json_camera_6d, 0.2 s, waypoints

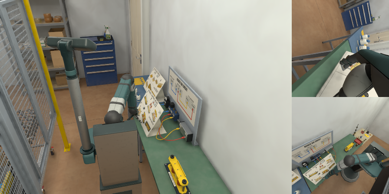R -70 211 1942, 45 68 58, -35 -46 82, 96, tips 15 -12 123, 24 106 124, 7 106 125. Base. Camera 1234, 0 -86 -52
{"arm": {"position": [-0.070, 0.211, 1.942], "rotation": [-0.818, 0.574, -0.028, -0.351, -0.460, 0.815], "gripper": 0.096, "thumb": [0.015, -0.012, 0.123], "index": [0.024, 0.106, 0.124], "middle": [0.007, 0.106, 0.125]}, "base": [0.000, 0.000, 0.000]}

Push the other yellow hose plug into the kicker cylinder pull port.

{"arm": {"position": [-0.076, 0.226, 1.954], "rotation": [-0.816, 0.577, -0.034, -0.356, -0.455, 0.816], "gripper": 0.096, "thumb": [0.015, -0.012, 0.123], "index": [0.024, 0.106, 0.124], "middle": [0.007, 0.107, 0.125]}, "base": [0.000, 0.000, -0.001]}
